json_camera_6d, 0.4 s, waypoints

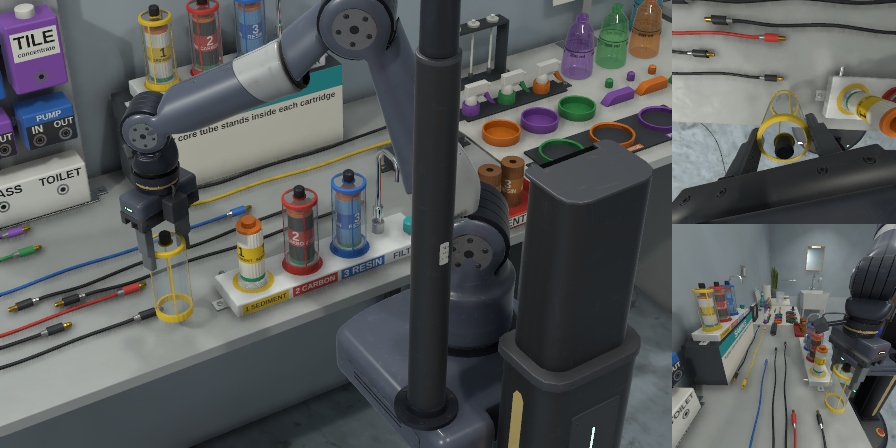R -254 41 1680, 2 81 58, 65 -45 61, 56. Base. Camera 1949, -2 -82 -58
{"arm": {"position": [-0.254, 0.041, 1.680], "rotation": [-0.758, -0.371, 0.537, 0.652, -0.452, 0.608], "gripper": 0.056}, "base": [0.000, 0.000, 0.000]}

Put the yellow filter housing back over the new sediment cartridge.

{"arm": {"position": [-0.223, -0.053, 1.643], "rotation": [-0.778, -0.351, 0.521, 0.628, -0.461, 0.627], "gripper": 0.046}, "base": [0.000, 0.000, 0.000]}
